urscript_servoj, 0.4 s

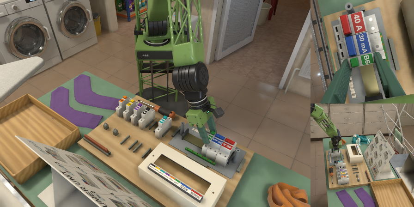R joints -10 41 103 44 25 96, 897 220 89, 23 34 -91, 82 -57 -1, 43. Torso joints 581. Base. Camera 1437 62 720, -75 -5 -66, -4 100 -3
servoj([-0.1742, 0.7106, 1.8032, 0.7737, 0.4371, 1.6802])
rq_move(148)
set_torso([0.581])
set_base([0.000, 0.000, 0.0000])

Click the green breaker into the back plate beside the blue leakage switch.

servoj([-0.1743, 0.7246, 1.8062, 0.7925, 0.4258, 1.6592])
rq_move(171)
set_base([0.000, 0.000, -0.0001])
